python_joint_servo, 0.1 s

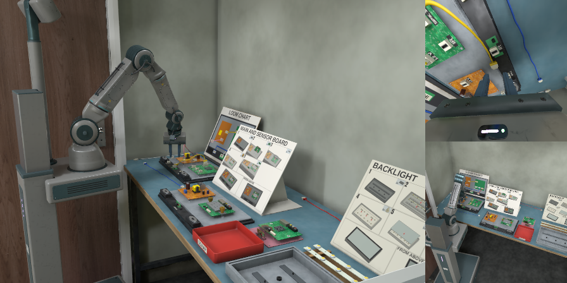R joints 16 35 24 118 3 22 -59, 531 88 901, 13 26 -96, -86 50 2, 30. Torso joints 547. Base. Camera -392 -1655 1431, 54 81 -23, 83 -55 0
arm.servo_j([0.273, 0.604, 0.420, 2.053, 0.051, 0.379, -1.025])
arm.gripper.move(0.030)
torso.move(0.547)
base.move(0.000, 0.000, 0.000)

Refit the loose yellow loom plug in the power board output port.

arm.servo_j([0.386, 0.664, 0.543, 2.055, 0.065, 0.315, -1.155])
